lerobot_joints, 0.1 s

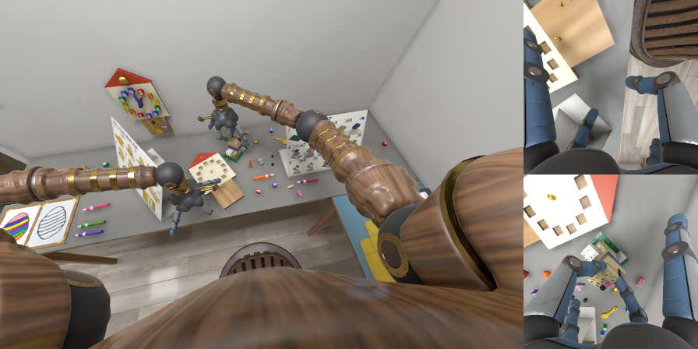R joints 8 65 -74 64 60 -92 92, 775 50 131, -1 0 -100, 77 -64 0, 26, tips 0 -23 178, 127 0 172, 0 22 178, -115 0 177. L joints 59 83 -124 137 59 -73 131, 413 221 103, 0 0 -100, -68 -73 0, 80, tips 0 49 179, 143 0 160, 0 -50 179, -146 0 158. Torso joints 390. Base. Camera 103 -9 857, 48 -9 -87, -18 -98 0
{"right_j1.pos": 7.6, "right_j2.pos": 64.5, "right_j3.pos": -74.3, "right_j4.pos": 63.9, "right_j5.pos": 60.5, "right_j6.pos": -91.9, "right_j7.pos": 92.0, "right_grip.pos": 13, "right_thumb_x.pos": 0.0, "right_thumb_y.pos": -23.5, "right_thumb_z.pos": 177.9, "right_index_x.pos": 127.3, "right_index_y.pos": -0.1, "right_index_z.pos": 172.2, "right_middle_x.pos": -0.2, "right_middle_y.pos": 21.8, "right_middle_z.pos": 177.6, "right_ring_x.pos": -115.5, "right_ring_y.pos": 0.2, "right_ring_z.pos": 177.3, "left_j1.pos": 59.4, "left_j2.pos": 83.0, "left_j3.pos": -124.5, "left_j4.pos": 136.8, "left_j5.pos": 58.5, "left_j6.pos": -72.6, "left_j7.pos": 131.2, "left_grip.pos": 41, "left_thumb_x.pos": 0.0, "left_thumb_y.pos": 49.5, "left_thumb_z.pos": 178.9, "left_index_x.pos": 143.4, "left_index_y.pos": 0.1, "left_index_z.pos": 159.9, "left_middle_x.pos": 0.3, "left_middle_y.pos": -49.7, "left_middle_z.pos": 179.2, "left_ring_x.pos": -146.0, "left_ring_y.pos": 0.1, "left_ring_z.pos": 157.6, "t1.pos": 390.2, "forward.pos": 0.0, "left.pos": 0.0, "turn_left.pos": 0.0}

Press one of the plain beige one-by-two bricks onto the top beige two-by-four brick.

{"right_j1.pos": 7.4, "right_j2.pos": 64.3, "right_j3.pos": -74.4, "right_j4.pos": 63.5, "right_j5.pos": 60.2, "right_j6.pos": -91.6, "right_j7.pos": 91.8, "right_grip.pos": 6, "right_thumb_x.pos": 0.0, "right_thumb_y.pos": -11.1, "right_thumb_z.pos": 171.2, "right_index_x.pos": 129.3, "right_index_y.pos": -0.1, "right_index_z.pos": 171.2, "right_middle_x.pos": 0.0, "right_middle_y.pos": 3.3, "right_middle_z.pos": 167.1, "right_ring_x.pos": -115.1, "right_ring_y.pos": 0.2, "right_ring_z.pos": 177.5, "left_j1.pos": 59.4, "left_j2.pos": 83.0, "left_j3.pos": -124.4, "left_j4.pos": 136.7, "left_j5.pos": 58.5, "left_j6.pos": -72.6, "left_j7.pos": 131.2, "left_grip.pos": 40, "left_thumb_x.pos": 0.0, "left_thumb_y.pos": 49.5, "left_thumb_z.pos": 178.9, "left_index_x.pos": 147.1, "left_index_y.pos": 0.1, "left_index_z.pos": 156.3, "left_middle_x.pos": 0.3, "left_middle_y.pos": -49.6, "left_middle_z.pos": 179.3, "left_ring_x.pos": -145.9, "left_ring_y.pos": 0.1, "left_ring_z.pos": 157.7, "t1.pos": 390.1, "forward.pos": 0.0, "left.pos": 0.1, "turn_left.pos": 0.0}
